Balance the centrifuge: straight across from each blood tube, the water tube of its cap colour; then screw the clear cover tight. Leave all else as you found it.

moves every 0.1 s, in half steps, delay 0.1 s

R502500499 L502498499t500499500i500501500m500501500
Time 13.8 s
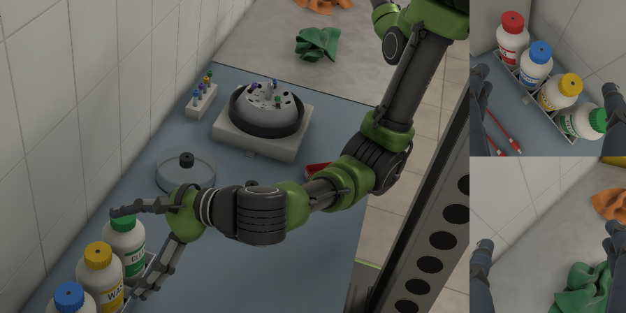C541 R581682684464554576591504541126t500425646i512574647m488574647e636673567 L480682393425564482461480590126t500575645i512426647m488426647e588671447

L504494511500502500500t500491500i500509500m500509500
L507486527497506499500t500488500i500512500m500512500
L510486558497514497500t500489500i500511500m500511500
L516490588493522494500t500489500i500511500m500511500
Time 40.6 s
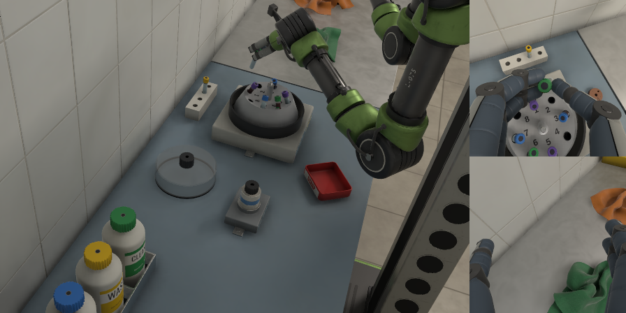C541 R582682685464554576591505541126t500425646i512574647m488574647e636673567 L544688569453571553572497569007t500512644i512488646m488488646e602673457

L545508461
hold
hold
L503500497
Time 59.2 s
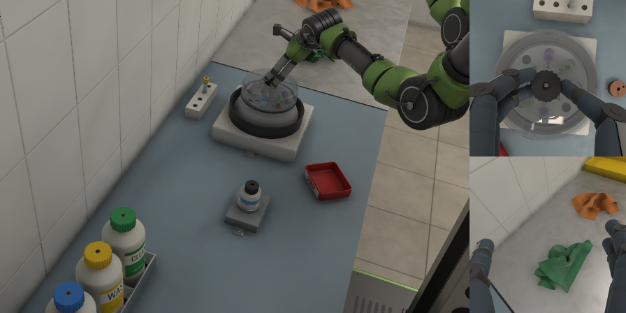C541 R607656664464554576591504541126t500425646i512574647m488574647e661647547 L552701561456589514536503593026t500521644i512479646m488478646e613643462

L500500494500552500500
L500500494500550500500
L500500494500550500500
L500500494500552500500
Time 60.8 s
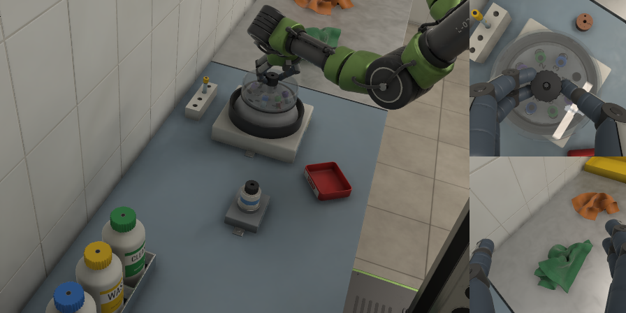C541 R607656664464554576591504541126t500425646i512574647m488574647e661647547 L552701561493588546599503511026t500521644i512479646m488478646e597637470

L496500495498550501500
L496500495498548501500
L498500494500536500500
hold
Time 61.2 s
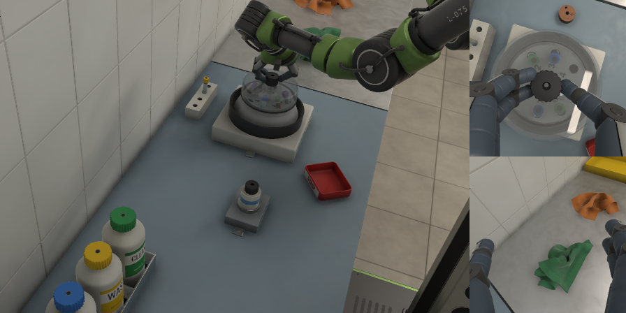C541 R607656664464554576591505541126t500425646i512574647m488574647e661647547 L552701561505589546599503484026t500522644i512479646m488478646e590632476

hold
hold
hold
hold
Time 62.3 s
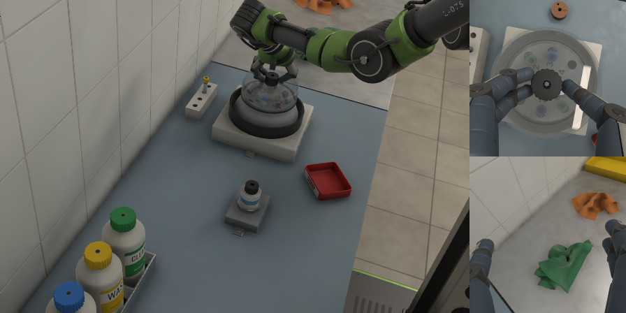C541 R606656664464554576591504541126t500425646i512574647m488574647e661647547 L552701560508589544598503478033t500525645i512476646m488475646e588630478

L506492504467394504500t500502500i500497500m500498500
L507492506465376499500
L507494506467366492500t500502500
L502494506469362487500
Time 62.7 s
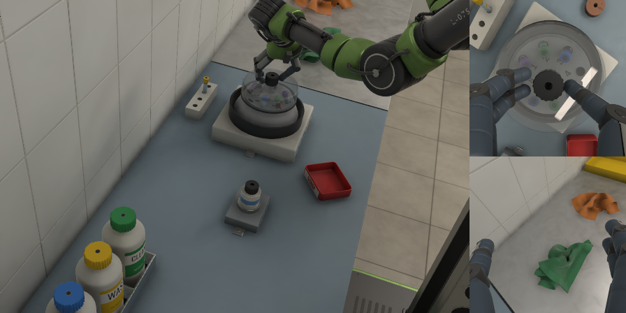C541 R606656664464554576591504541126t500425646i512574647m488574647e661647547 L552701561487596527597506525038t500528645i512473646m488472646e596635475

L502496506471362481500m500499500
L500494504475362476500t500501501
L500494504481362473500
L499496503489362478500
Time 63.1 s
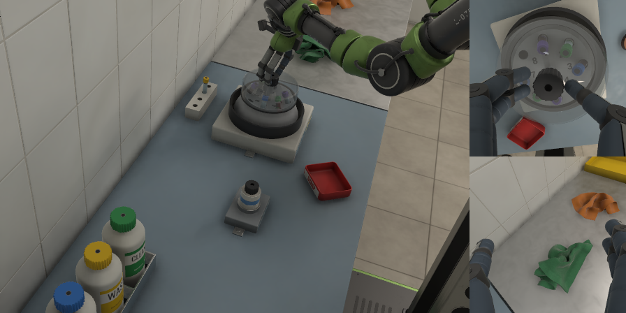C541 R606656664464554576591504541126t500425646i512574647m488574647e661647547 L551700561486599498556509582040t500529645i512472646m488472646e599635477

L500498500497366486500
L500500500502384495500
L502500499504406499500
L502500499503440501500
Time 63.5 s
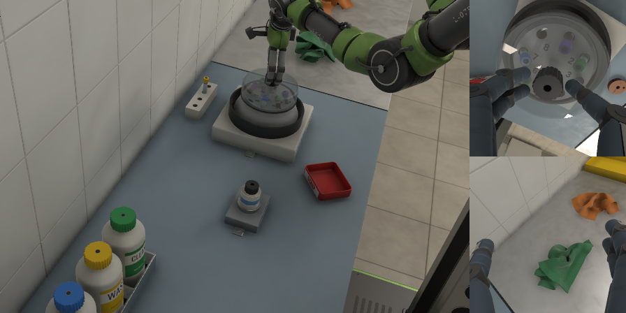C541 R606656665464554576591504541126t500425646i512574647m488574647e661647547 L551700561501599488489512599041t500530646i512472646m488472646e600635478

L502500499
hold
hold
hold
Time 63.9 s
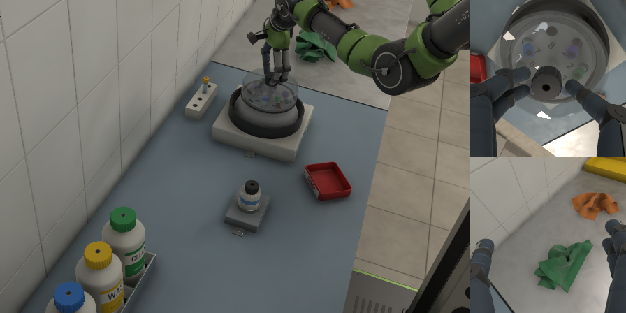C541 R607656664464554576591504541126t500425646i512574647m488574647e661647547 L551700562504599490464511593041t500530646i512472646m488472646e601635477

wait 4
L502500495
hold
hold
hold
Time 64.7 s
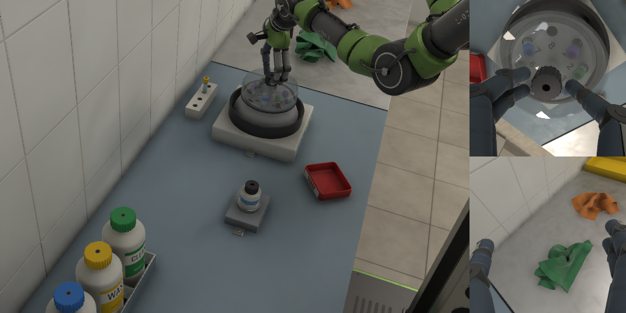C541 R606656664464554576591504541126t500425646i512574647m488574647e661647547 L551701561504599490464511593041t500530646i512472646m488472646e601635477

hold
Lt500495500i500505500m500504500
L501498497500502500500
Lt500494500m500504500
L501498497500504500500t500495500i500505500m500504500
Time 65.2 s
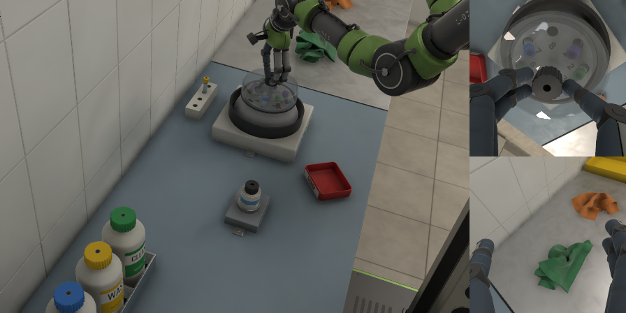C541 R606656664464554576591504541126t500425646i512574647m488574647e661647547 L551701561504599490464511593034t500526646i512476646m488475646e601636477

L501498497500508500500t500500499m500504500
L503498497500514500500t500500499m500504500
L503498497500532500500t500493498i500503499
L503498497500552500500t500481494i500511496m500510497
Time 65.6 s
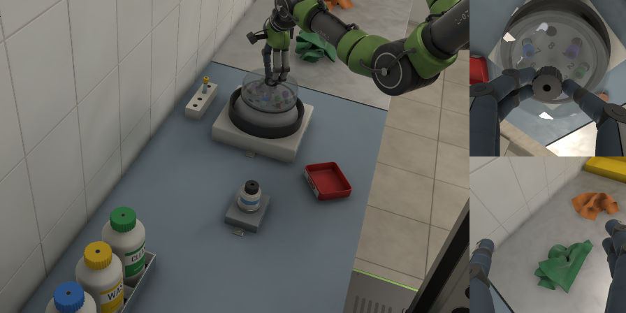C541 R606656664464554576591504541126t500425646i512574647m488574647e661647547 L551701561503599490469511594030t500525645i512479647m488478646e601635477

L504498499500584500500t500472489i500519493m500517494
L503498497500612500500t500471487i500521492m500519493
L505498496502632499500m500519492
L504498494501642497500t500473488m500519493
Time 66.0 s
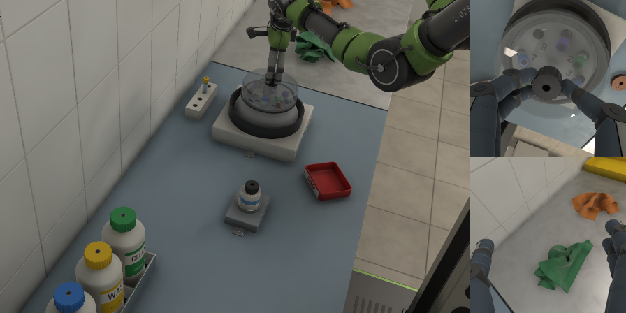C541 R606656665464554576591504541126t500425646i512574647m488574647e661647547 L551701562498599488512512599026t500522645i512480646m488479646e599634478

L504498494501646497500t500474489i500520493m500518493
L504498494501646497500
L503498492501646497500
L503498492501646497500
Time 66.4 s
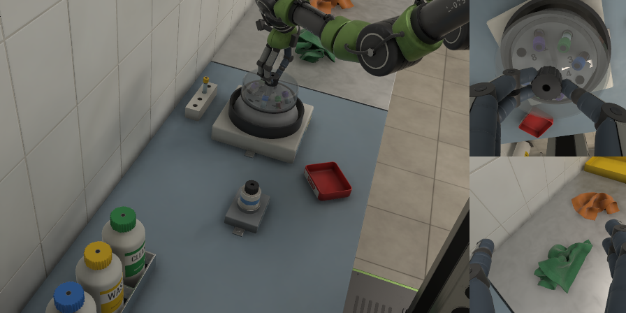C541 R607656665464554576591505541126t500425646i512574647m488574647e661647547 L552701561491599493577511562026t500522645i512480646m488479646e594629484

L501498491499648498500
L501498491499648498500
L501498491497648499500t500475490i500519493
L499498492497646499500
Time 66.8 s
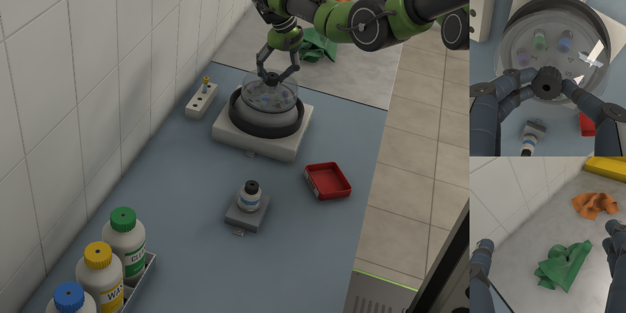C541 R607656664464554576591505541126t500425646i512574647m488574647e661647547 L552701561489599502599511490026t500522645i512480646m488479646e588621492

L499498492497646499500m500517494
L499498492497646499500
L497498493498648501500
L497498493498648501500
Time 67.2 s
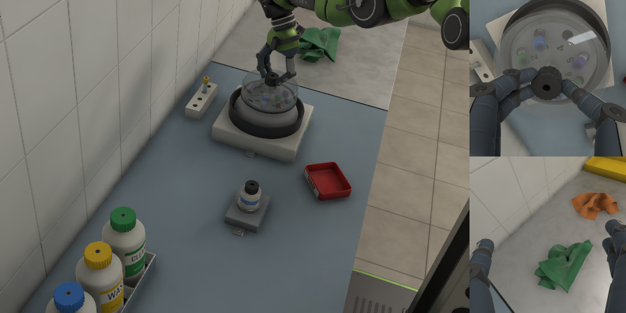C541 R607656664464554576591504541126t500425646i512574647m488574647e661647547 L552701561494599509563511423026t500522645i512480646m488479646e587613500

L498498494498648501500
L496498495499646503500
L496498495499646503500
L497498497499646503500
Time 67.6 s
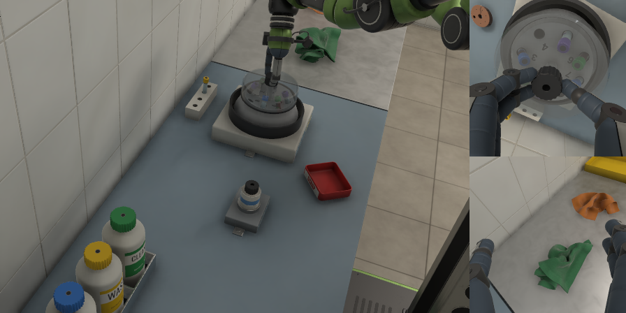C541 R606656664464554576591504541126t500425646i512574647m488574647e661647547 L552701561502599511491512401026t500522645i512480646m488479646e591616500

L497498497499646503500
L497498499499646503500
L497498499499646503500
L497498499501646502500
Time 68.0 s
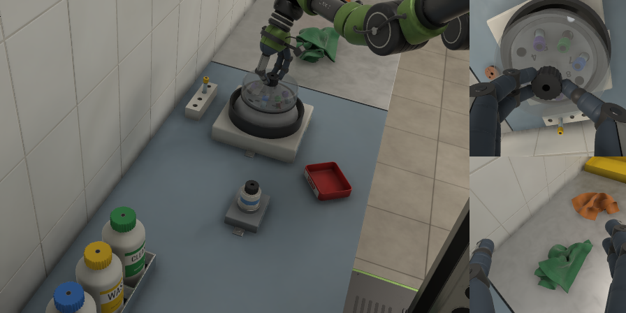C541 R606656664464554576591504541126t500425646i512574647m488574647e661647547 L551701561509599507424512436026t500522645i512480646m488479646e597624494

L500498500501646502500
L500498500501646502500
L502498499501646502500
L502498499503642501500
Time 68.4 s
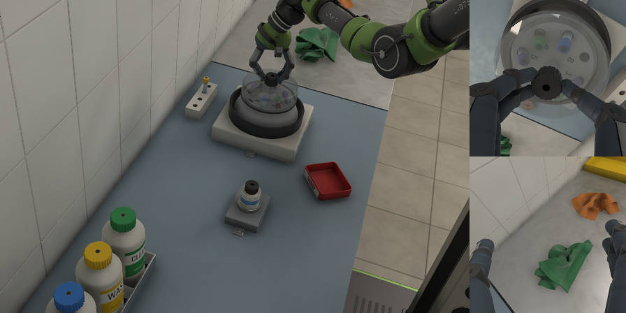C541 R606656664464554576591504541126t500425646i512574647m488574647e661647547 L551701561512599498401512509026t500522645i512480646m488479646e602631485

L502498499503626503500
L502498499503602503500
L501498497503566501500
L501498497503536501500t500476491
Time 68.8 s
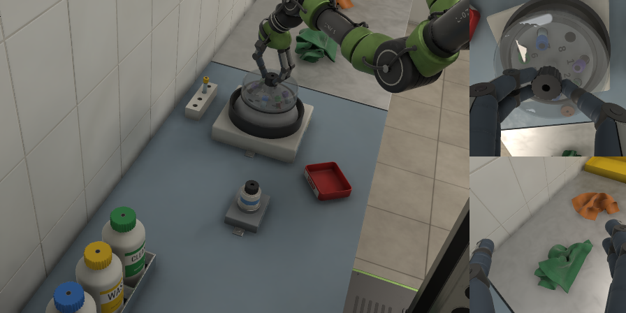C541 R606656664464554576591504541126t500425646i512574647m488574647e661647547 L551701561508599492427511567026t500522645i512480646m488479646e603635479

hold
L501498497500506500500
hold
hold
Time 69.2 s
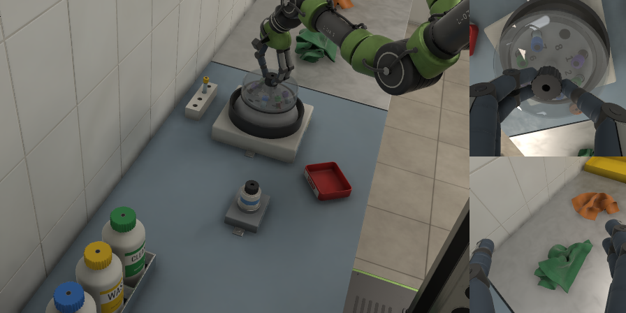C541 R607656664464554576591504541126t500425646i512574647m488574647e661647547 L551701561507599492434510575026t500522645i512480646m488479646e603636478

Lt500478491i500518493m500516494
Lt500483494i500514495m500512495
L501498497500498500500t500494499i500505499m500504499
Lt500501500i500499500m500499500
L501496497500496500500t500502500i500498500m500498500
R501498497 L500496496500492500500t500503500i500497500m500497500
L500496496500476500500t500504500i500496500m500497500
